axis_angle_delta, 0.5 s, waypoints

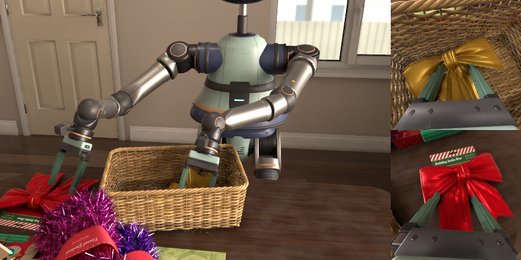R 614 -484 33, 48 -26 -84, -47 -88 1, 80. L 669 -108 34, 63 -19 -75, -9 -98 18, 61. Camera 1532 13 618, -91 -12 -39, -12 99 -1

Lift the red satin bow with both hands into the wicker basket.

right position: 0.6 -0.3 -2.9; rotation: 0.52 -0.29 0.80 0.5; gripper: 5.2
left position: 0.0 0.4 0.0; rotation: 0.82 0.53 0.22 0.7; gripper: 8.0
